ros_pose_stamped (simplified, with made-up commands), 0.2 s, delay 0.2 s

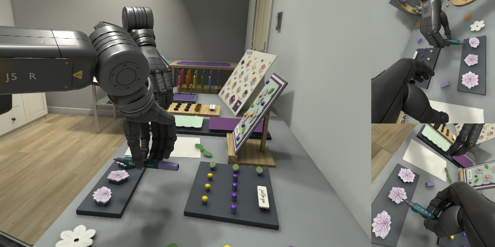R 561 -166 93, 0 1 -100, 22 97 1, 12, tips 16 33 125, 21 60 125, 4 59 125, -12 59 122, -28 56 109. L 533 23 156, -2 -1 -100, -57 82 1, 79, tips 15 1 124, 21 -94 125, 4 -94 125, -12 -95 122, -27 -92 108. Base. Camera 664 -625 325, -5 95 -32, 100 6 3
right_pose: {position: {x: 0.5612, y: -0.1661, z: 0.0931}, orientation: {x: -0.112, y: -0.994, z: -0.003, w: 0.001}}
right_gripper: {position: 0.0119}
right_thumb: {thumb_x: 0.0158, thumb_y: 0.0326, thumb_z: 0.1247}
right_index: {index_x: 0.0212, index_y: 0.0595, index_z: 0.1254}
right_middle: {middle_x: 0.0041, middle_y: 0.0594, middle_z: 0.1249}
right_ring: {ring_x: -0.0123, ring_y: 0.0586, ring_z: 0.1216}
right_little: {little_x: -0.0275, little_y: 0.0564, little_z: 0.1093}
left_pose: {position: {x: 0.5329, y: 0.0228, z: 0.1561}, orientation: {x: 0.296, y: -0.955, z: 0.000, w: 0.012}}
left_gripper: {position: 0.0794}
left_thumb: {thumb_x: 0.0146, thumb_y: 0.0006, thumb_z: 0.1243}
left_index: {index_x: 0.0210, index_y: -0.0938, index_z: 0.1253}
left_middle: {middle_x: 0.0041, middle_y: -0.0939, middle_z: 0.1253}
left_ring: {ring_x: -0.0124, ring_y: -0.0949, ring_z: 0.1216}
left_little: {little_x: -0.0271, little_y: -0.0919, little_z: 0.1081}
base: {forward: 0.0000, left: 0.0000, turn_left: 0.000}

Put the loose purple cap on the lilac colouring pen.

right_pose: {position: {x: 0.5614, y: -0.1665, z: 0.0930}, orientation: {x: -0.113, y: -0.994, z: -0.003, w: 0.001}}
right_gripper: {position: 0.0000}
right_thumb: {thumb_x: 0.0159, thumb_y: 0.0374, thumb_z: 0.1236}
right_index: {index_x: 0.0211, index_y: 0.0573, index_z: 0.1247}
right_middle: {middle_x: 0.0043, middle_y: 0.0586, middle_z: 0.1244}
right_ring: {ring_x: -0.0122, ring_y: 0.0588, ring_z: 0.1213}
right_little: {little_x: -0.0270, little_y: 0.0570, little_z: 0.1092}
left_pose: {position: {x: 0.5423, y: -0.0224, z: 0.1516}, orientation: {x: 0.230, y: -0.973, z: 0.003, w: 0.012}}
left_gripper: {position: 0.0798}
left_thumb: {thumb_x: 0.0147, thumb_y: 0.0008, thumb_z: 0.1243}
left_index: {index_x: 0.0209, index_y: -0.0938, index_z: 0.1252}
left_middle: {middle_x: 0.0041, middle_y: -0.0941, middle_z: 0.1253}
left_ring: {ring_x: -0.0125, ring_y: -0.0953, ring_z: 0.1216}
left_little: {little_x: -0.0280, little_y: -0.0953, little_z: 0.1064}
